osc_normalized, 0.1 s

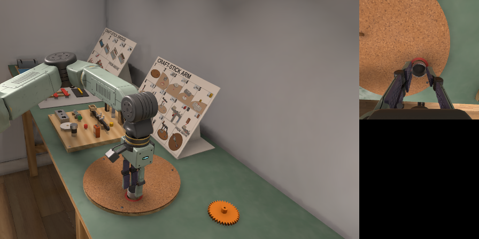R 539 -235 32, 0 -1 -100, -23 -97 1, 35. Base. Camera 82 -665 560, 74 51 -44, 61 -78 13

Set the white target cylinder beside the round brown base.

[0.002, 0.000, -0.025, 0.000, 0.000, 0.000, 0.55, 0.000, 0.000, 0.000]
